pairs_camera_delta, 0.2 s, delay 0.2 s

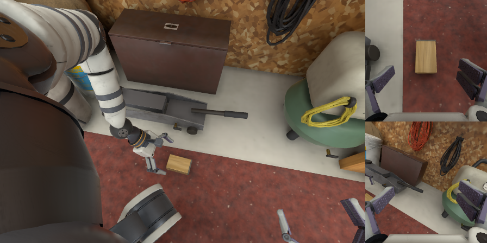R 280 180 371, -12 -84 54, 93 -28 -24, 120. L -61 142 683, 57 52 63, -26 85 -47, 120. Camera 767, 0 -48 -88

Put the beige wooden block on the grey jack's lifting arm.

R: position x=+0 y=+0 z=+0 | L: position x=+23 y=+20 z=+23 rotation rx=+0.2 ry=+0.0 rz=+0.1 grip=-28
